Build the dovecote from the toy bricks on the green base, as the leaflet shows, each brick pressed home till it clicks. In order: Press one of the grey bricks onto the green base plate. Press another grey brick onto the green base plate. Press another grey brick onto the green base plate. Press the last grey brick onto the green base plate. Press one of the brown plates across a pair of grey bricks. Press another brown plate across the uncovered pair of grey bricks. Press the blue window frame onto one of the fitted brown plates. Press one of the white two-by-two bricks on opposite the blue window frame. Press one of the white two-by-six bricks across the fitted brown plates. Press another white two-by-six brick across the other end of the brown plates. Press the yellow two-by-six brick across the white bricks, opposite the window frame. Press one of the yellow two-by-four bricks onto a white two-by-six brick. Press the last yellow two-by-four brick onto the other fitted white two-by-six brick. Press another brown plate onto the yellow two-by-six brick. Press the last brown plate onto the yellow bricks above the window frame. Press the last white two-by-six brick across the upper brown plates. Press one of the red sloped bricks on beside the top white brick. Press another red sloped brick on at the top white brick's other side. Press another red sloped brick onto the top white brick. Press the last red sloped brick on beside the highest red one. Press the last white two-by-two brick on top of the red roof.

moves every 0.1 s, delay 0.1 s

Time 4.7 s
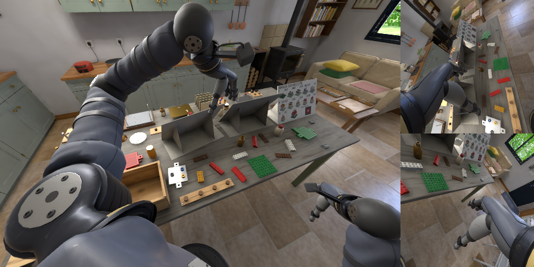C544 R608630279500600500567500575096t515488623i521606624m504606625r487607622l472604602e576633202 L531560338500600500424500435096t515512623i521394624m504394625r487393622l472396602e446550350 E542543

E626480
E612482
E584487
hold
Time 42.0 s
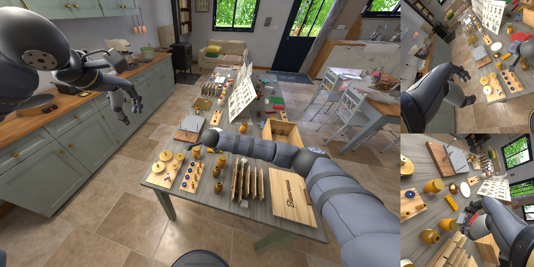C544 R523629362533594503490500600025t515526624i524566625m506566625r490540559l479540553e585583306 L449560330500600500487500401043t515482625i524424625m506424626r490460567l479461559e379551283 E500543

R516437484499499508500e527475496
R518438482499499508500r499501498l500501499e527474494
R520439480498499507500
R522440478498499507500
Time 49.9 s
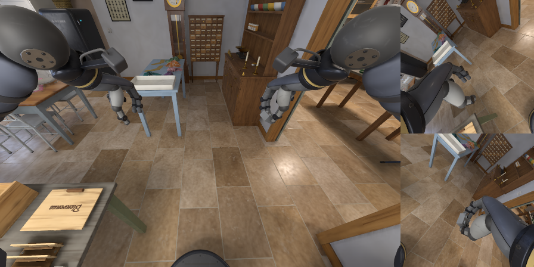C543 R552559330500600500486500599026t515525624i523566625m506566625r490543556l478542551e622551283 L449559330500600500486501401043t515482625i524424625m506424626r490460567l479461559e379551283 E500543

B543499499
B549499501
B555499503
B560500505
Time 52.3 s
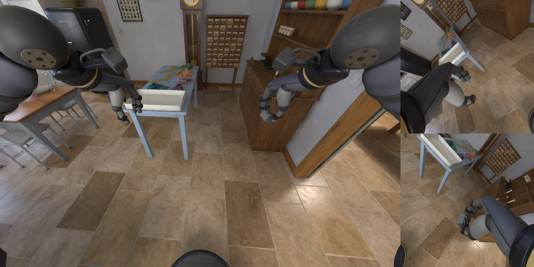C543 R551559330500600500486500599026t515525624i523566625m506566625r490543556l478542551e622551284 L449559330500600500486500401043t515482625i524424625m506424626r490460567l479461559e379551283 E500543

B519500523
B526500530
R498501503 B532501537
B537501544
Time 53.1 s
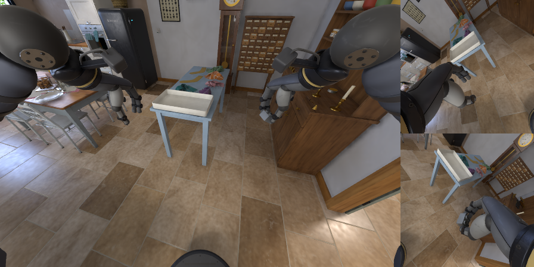C543 R551559330500600500486500599026t515525624i523566625m506566625r490543556l478542551e623551279 L449559330500600500486500401043t515482625i524424625m506424626r490460567l479461559e380551283 E500543

B560503568
R498500501 B564504572
B567505577
B569505579
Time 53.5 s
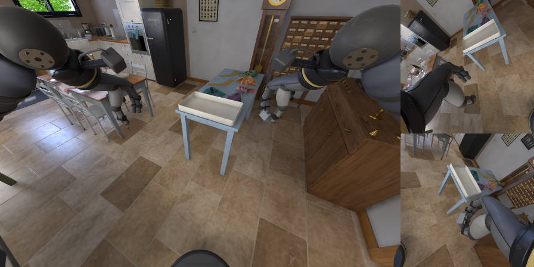C544 R551559330500600500486500599026t515525624i523566625m506566625r490543556l478542551e623551277 L449559330500600500486500401043t515482625i524424625m506424626r490460567l479461559e380551283 E500543

B571505580
B572505581
R498499500 B573506583
B574506584
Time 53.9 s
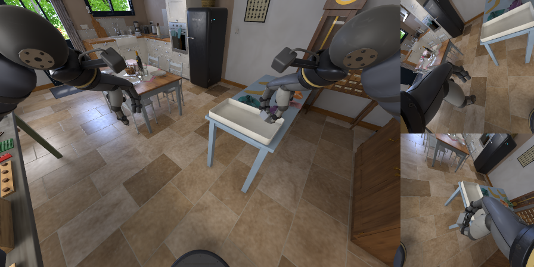C544 R551559330500600500486500599026t515525624i523566625m506566625r490543556l478542551e623551276 L449559330500600500486500401043t515482625i524424625m506424626r490460567l479461559e380551282 E500543

B574506583
B573506582
B572506581
B570506578
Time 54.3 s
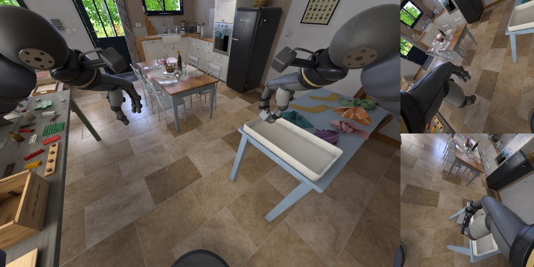C544 R551559330500600500486500599026t515525624i523566625m506566625r490543556l478542551e621551284 L449559330500600500486500401043t515482625i524424625m506424626r490460567l479461559e378551282 E500543

B568505576
B565505572
B562505569
B558504566
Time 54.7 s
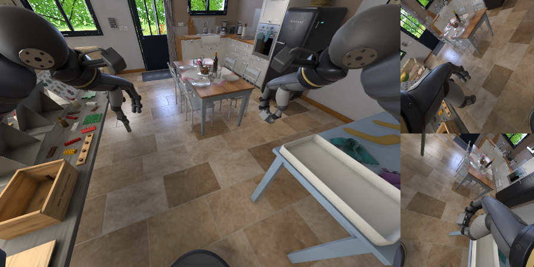C544 R551559330500600500486500599026t515525624i523566625m506566625r490543556l478542551e621551284 L449559330500600500486500401043t515482625i524424625m506424626r490460567l479461559e379551282 E500543

B554504560
B550503555
R500499497 B545503550
B540503544
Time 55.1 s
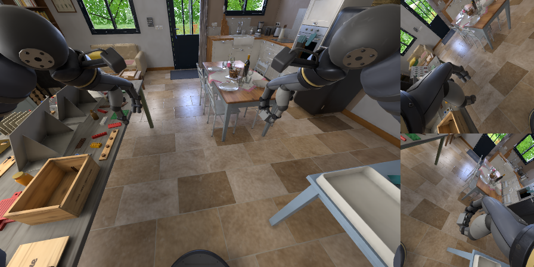C544 R551559330500600500486500599026t515525624i523566625m506566625r490543556l478542551e621551284 L449559330500600500486500401043t515482625i524424625m506424626r490460567l479461559e379551282 E500543

L501499498 B534502538
B529502529
B523501523
B517501517
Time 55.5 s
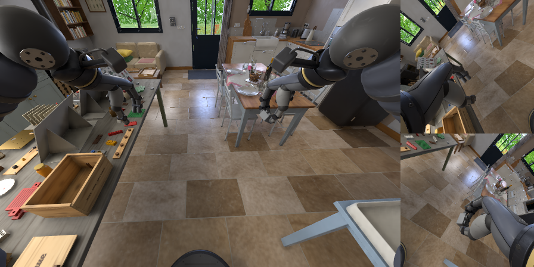C544 R551559330500600500486501599026t515525624i523566625m506566625r490543556l478542551e622551284 L449559330501600500486500401043t515482625i524424625m506424626r490460567l479461559e379551282 E500543

R502500497 L502499498 B510501510
R502499497 B504501505
hold
hold
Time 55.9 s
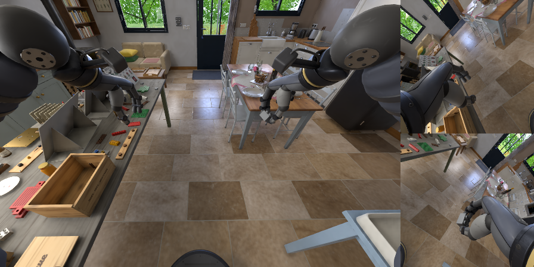C544 R551559330500600500486500599026t515525624i523566625m506566625r490543556l478542551e622551284 L449559330500600500486500401043t515482625i524424625m506424626r490460567l479461559e379551283 E500543

hold
L499501501
hold
Rt503525492
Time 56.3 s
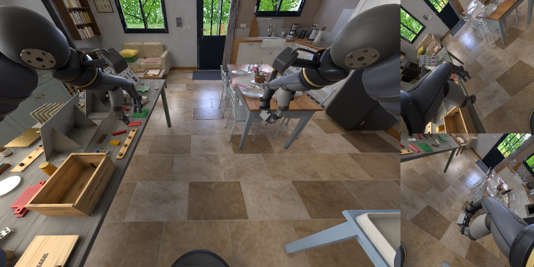C544 R551559330500600500486500599026t515525624i523566625m506566625r490543556l478542551e622551284 L449559330500600500486500401043t515482625i524424625m506424626r490460567l479461559e379551283 E500543

hold
hold
hold
B500500500
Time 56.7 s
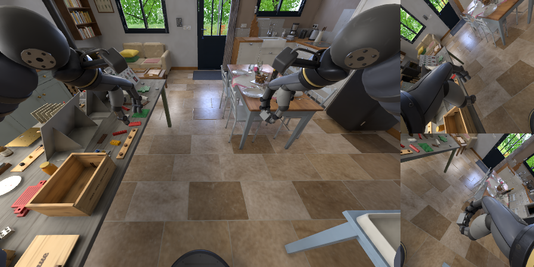C544 R551559330500600500486500599026t515525624i523566625m506566625r490543556l478542551e621551284 L449559330500600500486500401043t515482625i524424625m506424626r490460567l479461559e379551283 E500543

B502500500
B505500500
B508500499
B512500498
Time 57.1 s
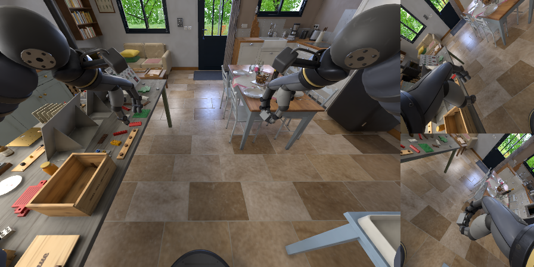C543 R551559330500600500486500599026t515525624i523566625m506566625r490543556l478542551e622551284 L449559330500600500486500401043t515482625i524424625m506424626r490460567l479461559e379551283 E500543

B516500497
B520500496
B524500495
B527500495
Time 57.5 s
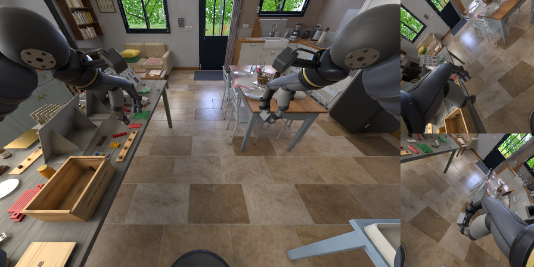C543 R551559330500600500486500599026t515525624i523566625m506566625r490543556l478542551e622551284 L449559330500600500486500401043t515482625i524424625m506424626r490460567l479461559e379551283 E500543

B530499494
B534499493
B538499494
B541499496
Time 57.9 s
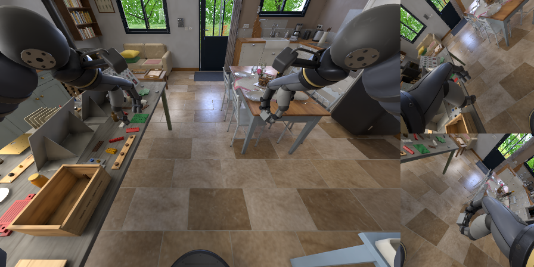C543 R551559330500600500486500599026t515525624i523566625m506566625r490543556l478542551e622551285 L449559330500600500486500401043t515482625i524424625m506424626r490460567l479461559e379551283 E500543

B544499496
B547499497
B550499498
B552499499
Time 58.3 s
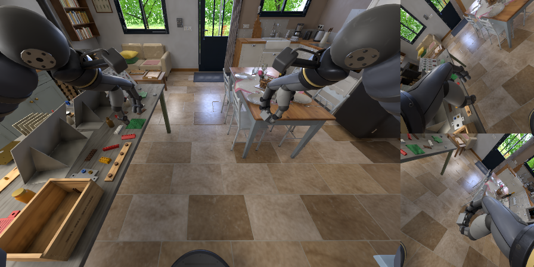C544 R551559330500600500486500599026t515525624i523566625m506566625r490543556l478542551e622551282 L449559330500600500486500401043t515482625i524424625m506424626r490460567l479461559e379551280 E500543

B555499499
B558499500
B561499501
B563499502
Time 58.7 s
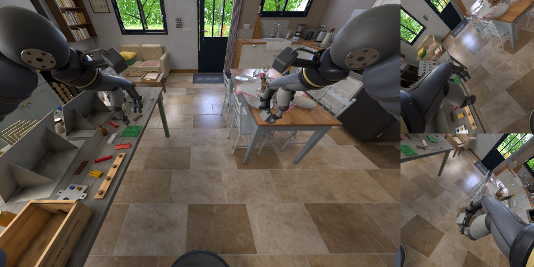C544 R551559330500600500486500599026t515525624i523566625m506566625r490543556l478542551e622551284 L449559330500600500486500401043t515482625i524424625m506424626r490460567l479461559e379551283 E500543

B564499502
B566499503
B569499503
B571499503
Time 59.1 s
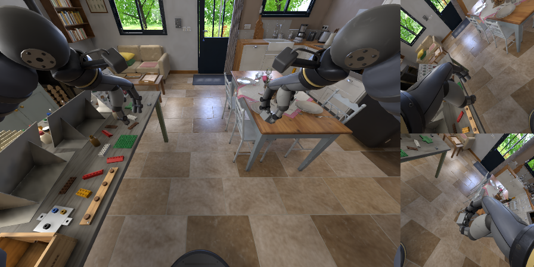C543 R551559330500600500486500599026t515525624i523566625m506566625r490543556l478542551e622551284 L449559330500600500486500401043t515482625i524424625m506424626r490460567l479461559e379551283 E500543

B572500503
B573500503
B574500502
B575500501
